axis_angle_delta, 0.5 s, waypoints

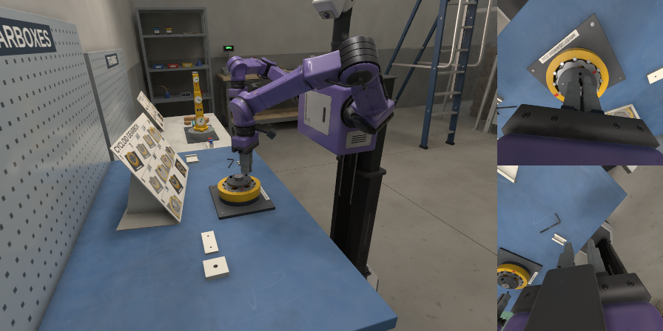R 380 -260 202, 0 0 -100, -70 -71 0, 26. L 474 164 122, 0 0 -100, 72 69 0, 8. Base. Camera 702 979 514, -25 -88 -41, -96 29 -3

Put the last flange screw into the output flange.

right position: 0.0 0.0 0.0; rotation: 0.05 -0.79 -0.61 0.1
left position: -0.1 0.0 -1.8; rotation: -0.02 -0.12 -0.99 0.1; gripper: 0.0
base: 0.0 0.0 0.0
